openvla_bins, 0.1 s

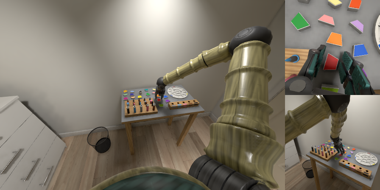R 167 14 969, 4 50 86, 100 4 -6, 44. Camera 666, 0 -78 -62

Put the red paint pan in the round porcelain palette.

128 131 130 128 128 128 99
